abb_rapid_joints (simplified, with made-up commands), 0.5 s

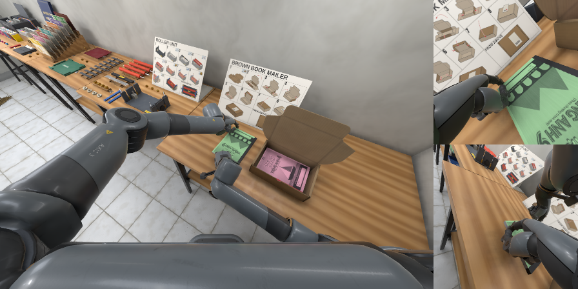R joints 4 19 -54 108 -18 -73 56, 454 -18 9, 4 -2 -100, 100 8 4, 0, tips 35 78 95, 29 106 122, 6 40 65, -13 37 60. L joints 74 19 -100 60 73 -25 29, 661 -62 9, -4 1 -100, -74 68 4, 0, tips 35 -78 94, 30 -117 117, 6 -40 65, -13 -37 59. Torso joints 700. Base. Head 0 54. Camera 123 1 646, 59 0 -81, 0 -100 0
T_ROB_R: MoveAbsJ [4.3,18.9,-53.9,108.4,-18.3,-72.8,56.0], v10, fine, tool0;
T_ROB_R: g_MoveTo 0.0;
T_ROB_R: Set_thumb [35.3,77.6,94.8];
T_ROB_R: Set_index [29.2,106.4,121.7];
T_ROB_R: Set_middle [5.6,39.8,65.1];
T_ROB_R: Set_ring [-13.0,37.2,59.6];
T_ROB_L: MoveAbsJ [73.8,18.6,-99.9,59.8,72.7,-25.4,28.7], v10, fine, tool0;
T_ROB_L: g_MoveTo 0.0;
T_ROB_L: Set_thumb [35.3,-77.6,93.8];
T_ROB_L: Set_index [30.3,-117.2,117.3];
T_ROB_L: Set_middle [5.6,-40.5,64.8];
T_ROB_L: Set_ring [-13.0,-37.3,59.1];
Set_torso [700.4];
Set_base [0.0,0.0,0.0];
Set_head [-0.1,54.1];

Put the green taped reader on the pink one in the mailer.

T_ROB_R: MoveAbsJ [3.6,18.8,-53.8,108.6,-18.9,-73.4,56.6], v10, fine, tool0;
T_ROB_R: Set_thumb [35.3,77.7,94.8];
T_ROB_R: Set_index [30.1,113.3,119.4];
T_ROB_R: Set_middle [5.6,39.9,65.0];
T_ROB_R: Set_ring [-13.0,36.7,60.2];
T_ROB_L: MoveAbsJ [73.3,21.7,-99.9,63.0,70.9,-25.4,30.7], v30, fine, tool0;
T_ROB_L: Set_thumb [35.3,-77.4,94.0];
T_ROB_L: Set_index [29.3,-107.1,122.4];
T_ROB_L: Set_middle [5.6,-40.7,65.1];
T_ROB_L: Set_ring [-12.8,-37.4,59.8];
